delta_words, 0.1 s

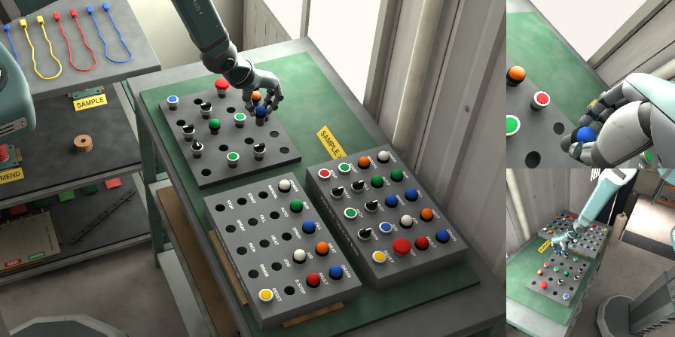R 42 1137 1287, 0 100 0, 87 0 49, 21, tips 15 27 125, 21 63 125, 4 64 126. Camera 1276, 2 72 69, 100 -2 0

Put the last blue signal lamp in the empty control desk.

R right 11 near 57 cw 5 close 15t500508498i499497499m500494498
